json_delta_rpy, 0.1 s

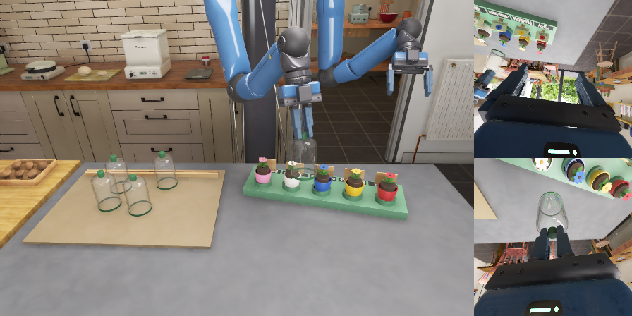R 569 -119 1133, 38 -1 -92, 9 100 3, 18. L 462 283 1161, 64 -37 -67, 50 87 0, 94. Base. Camera 1232 -470 1487, -84 22 -50, 27 96 -4

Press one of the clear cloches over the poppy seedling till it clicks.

{"right": {"position": {"x": 6.7, "y": 22.7, "z": 2.5}, "grip": 0.09}}
